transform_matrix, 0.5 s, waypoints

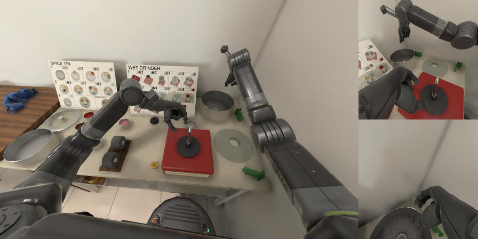R 721 -202 195, 28 19 -94, 58 -81 0, 24, tips 15 28 124, 24 66 125, 6 67 126, -10 41 66, -21 39 60. L 393 46 188, -33 -40 -85, -77 63 0, 28, tips 15 -17 124, 15 -77 125, 6 -43 74, -10 -40 66, -22 -39 60. Base. Head 7 47. Camera 87 10 576, 65 8 -75, 12 -99 0
right matrix: 0.765 0.580 0.279 0.721 0.547 -0.814 0.193 -0.202 0.339 0.005 -0.941 0.195; gripper: 0.024; thumb: 0.015 0.028 0.124; index: 0.024 0.066 0.125; middle: 0.006 0.067 0.126; ring: -0.010 0.041 0.066; little: -0.021 0.039 0.060
left matrix: -0.541 -0.774 -0.329 0.393 -0.661 0.633 -0.403 0.046 0.520 -0.001 -0.854 0.188; gripper: 0.028; thumb: 0.015 -0.017 0.124; index: 0.015 -0.077 0.125; middle: 0.006 -0.043 0.074; ring: -0.010 -0.040 0.066; little: -0.022 -0.039 0.060
base: 0.000 0.000 0.000
head: 0.120 0.819

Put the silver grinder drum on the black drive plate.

right matrix: 0.760 0.587 0.280 0.721 0.554 -0.810 0.195 -0.201 0.341 0.007 -0.940 0.195; thumb: 0.015 0.027 0.124; middle: 0.006 0.066 0.125; ring: -0.010 0.040 0.066
left matrix: -0.538 -0.774 -0.334 0.394 -0.657 0.633 -0.410 0.045 0.529 -0.001 -0.849 0.188; gripper: 0.093; thumb: 0.015 0.012 0.123; index: 0.022 -0.105 0.125; middle: 0.005 -0.098 0.125; ring: -0.010 -0.040 0.065; little: -0.021 -0.039 0.060
base: 0.000 -0.001 0.000
